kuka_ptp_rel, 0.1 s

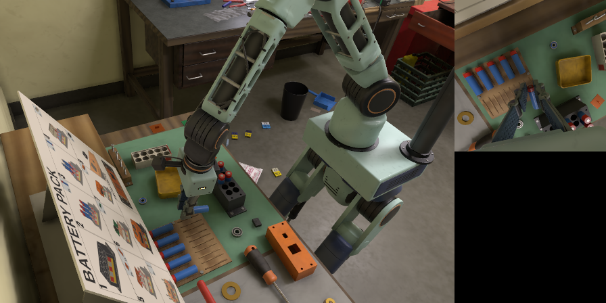R joints 17 36 20 110 -35 38 -142, 513 -47 67, 6 -15 -99, -18 -97 14, 17. Torso joints 371. Base. Camera 790 469 795, -44 -60 -67, -85 51 11

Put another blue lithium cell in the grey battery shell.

PTP_REL {A1 -7.73, A2 -1.88, A3 -5.72, A4 3.53, A5 -6.20, A6 -1.03, A7 13.34}
GRIP(9.1)
